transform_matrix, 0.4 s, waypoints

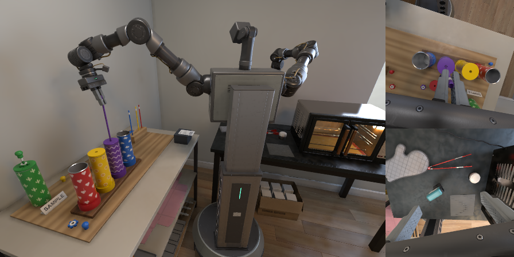R 564 -386 1184, 0 0 -100, 0 -100 0, 110. L -140 696 1287, -7 -29 -95, -98 21 1, 7. Base. Camera -940 254 1532, 90 2 -43, 2 -100 0
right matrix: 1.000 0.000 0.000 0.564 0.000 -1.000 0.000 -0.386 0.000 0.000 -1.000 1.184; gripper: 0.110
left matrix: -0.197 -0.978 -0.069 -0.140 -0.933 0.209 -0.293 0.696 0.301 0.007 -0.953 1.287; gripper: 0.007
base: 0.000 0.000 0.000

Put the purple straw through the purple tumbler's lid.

right matrix: 1.000 0.000 0.000 0.564 0.000 -1.000 0.000 -0.386 0.000 0.000 -1.000 1.185
left matrix: -0.198 -0.978 -0.067 -0.140 -0.932 0.209 -0.295 0.695 0.302 0.005 -0.953 1.173; gripper: 0.005
